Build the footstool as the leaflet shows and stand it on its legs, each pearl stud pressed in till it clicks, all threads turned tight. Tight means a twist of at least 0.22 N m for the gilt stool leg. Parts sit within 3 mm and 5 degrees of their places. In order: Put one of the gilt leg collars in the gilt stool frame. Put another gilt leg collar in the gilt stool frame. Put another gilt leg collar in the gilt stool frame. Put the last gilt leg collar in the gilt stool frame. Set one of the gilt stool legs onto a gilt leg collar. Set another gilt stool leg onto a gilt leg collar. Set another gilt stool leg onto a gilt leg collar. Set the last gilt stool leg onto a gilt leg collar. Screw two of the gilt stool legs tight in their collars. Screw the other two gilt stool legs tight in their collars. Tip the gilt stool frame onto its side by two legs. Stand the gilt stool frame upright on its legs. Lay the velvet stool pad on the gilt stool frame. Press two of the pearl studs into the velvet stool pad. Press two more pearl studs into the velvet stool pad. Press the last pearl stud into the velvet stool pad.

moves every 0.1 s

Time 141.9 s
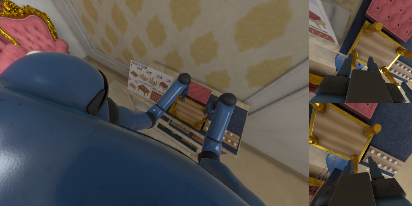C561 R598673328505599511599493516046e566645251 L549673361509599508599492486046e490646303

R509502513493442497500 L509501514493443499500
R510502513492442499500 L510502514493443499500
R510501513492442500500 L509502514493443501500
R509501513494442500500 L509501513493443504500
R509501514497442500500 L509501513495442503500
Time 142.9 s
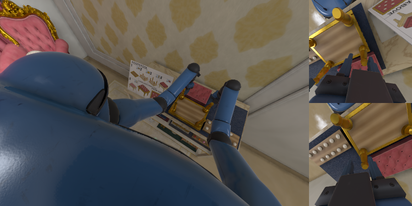C561 R609674344500600500434500575046e576631271 L560674377500600500461500592046e505631320

R511501516501474500500 L511501516500476499500
R510501514 L509501514500491499500
R506500508 L505501508
R502500502500500500500 L502500502501500500500
L500500500
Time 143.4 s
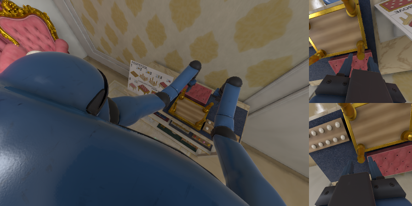C561 R612674348500600500423500563046e579625276 L564674382500600500447500585046e508625324

hold
hold
hold
hold
hold
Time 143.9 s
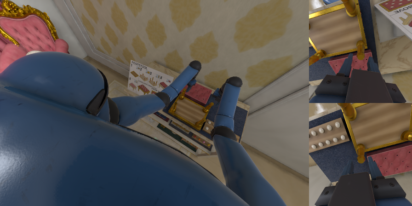C561 R612674348500600500423500564046e579625276 L563674382500600500447500585046e508625324

hold
R499501500
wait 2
R499512501 L499512500
R498523501 L498523500
R499531500 L498531500
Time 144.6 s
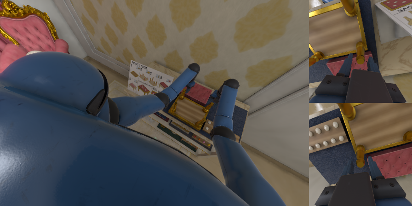C561 R611680349500600500423500564046e579626276 L563680382500600500448500585046e508626324

R500533500500500499460 L499533500500500500460
R500526500500500499460 L500527499500500500460
R500517500501500500460 L500517500500500500460
R500508500 L500508500
R500503500500504500460 L500503500500504500460
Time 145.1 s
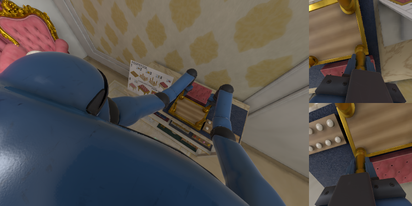C561 R612690349500600500423500564029e579626276 L563691382500600500448500586029e508626324

R499501501500524500500 L501501500500524500500
R499501501500547500500 L501501500500547499500
R500501501500557500500 L501501500500557499500
R500501500500559500500 L501501500500559500500
R500501500500559500500 L501501499500559500500
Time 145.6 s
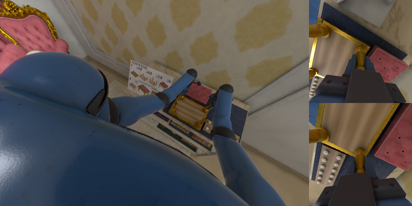C561 R612691349500600500505500600028e579625276 L563691382500600500536500593028e508626324

R500501500500559500500 L500501499500559500500
R500501500500559500500 L500501499500559500500
R500501499500559500500 L500501499500559500500
R500501499500559500500 L500501499500559500500
R499501499500559500500 L500501499500559500500
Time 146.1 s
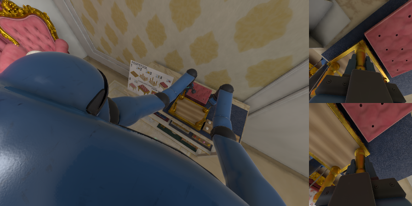C561 R612691349500600500592500539028e579625276 L563691382500600500600500508028e508626324

R499501499500559500500 L500501498500559500500
R499501498500559500500 L499501498500559500500
R499501498500559500500 L499501498499559500500
R498501498500559500500 L499501498499559500500
R498501498499559500500 L499501499500559500500
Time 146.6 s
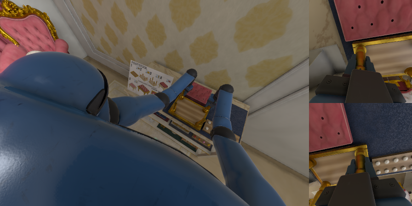C561 R612691349500600501575500434028e578626276 L563691382500600500550500413028e508626324

R498501499499558500500 L499501499500559500500
R498501499500558500500 L499501499500559500500
R497501499500559500500 L499501499500559500500
R497501499500559501500 L499501499500558500500
R497501500500559501500 L499501500500559500500
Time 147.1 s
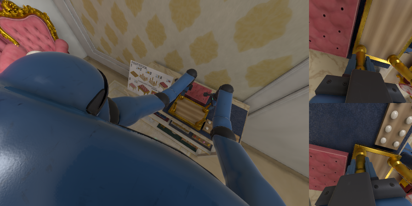C561 R612691349501600500474500403028e578625276 L563691382500600500444500417028e508626324

R497501500500559501500 L499501500500559500500
R497501500500559500500 L499501500500559500500
R497501501500559500500 L499501500500559500500
R497501501501558500500 L499501500500559500500
R498501501501558500500 L499501501500559500500
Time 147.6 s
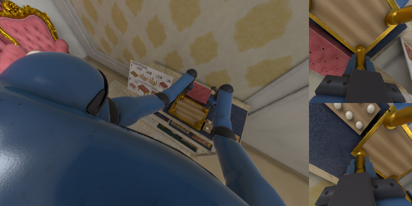C561 R612691349500600500402500481028e579625276 L563691382500600500401500515028e508626324

R498501501501555500510 L500501501500555500510
R498501501500534500508 L500501501500534500508
R499501502500512500500 L500501501500512500500
hold
R499501501
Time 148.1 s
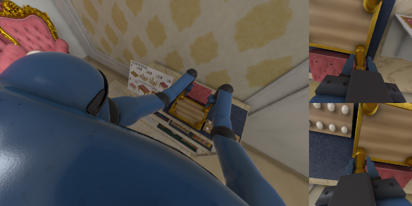C561 R612691349500600500403500523036e579625276 L563691382500600500415500553036e508625324

hold
R500501499 L500501499
hold
hold
hold
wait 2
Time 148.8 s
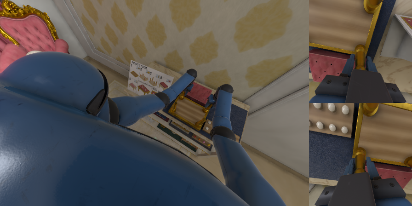C561 R612691349500600500403500523036e579625276 L563691382500600500415500553036e508626324

hold
L499501500
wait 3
R500501500500475500500 L500501500500475500500
R500501500500451500500 L500501500500450500500
R500501500500442500500 L500501500500442500500
